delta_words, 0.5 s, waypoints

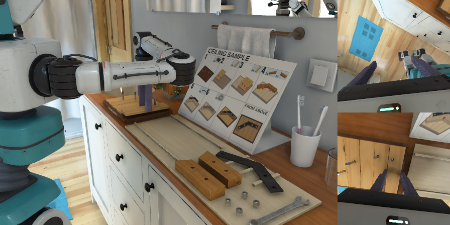R -100 390 1093, -2 100 -1, 50 0 -87, 49. L -649 216 1182, 1 100 0, 90 0 -43, 128. Base. Camera 439, 0 36 93, 100 1 0

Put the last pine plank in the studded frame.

R right 1 down 7 away 1 tipaway 0 close 10 L right 0 B500500500
